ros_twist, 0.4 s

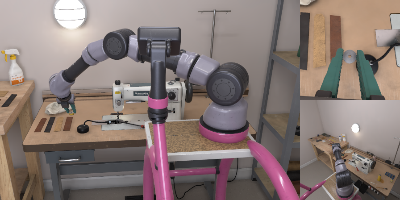R 730 539 111, 57 -6 -82, -12 -99 0, 24. Camera -789 278 822, 91 -9 -40, -10 -100 0

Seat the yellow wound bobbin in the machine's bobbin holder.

twist: {linear: {x: 0.056, y: -0.159, z: 0.005}, angular: {x: 0.00, y: 0.00, z: -1.02}}
gripper: {position: 0.021}
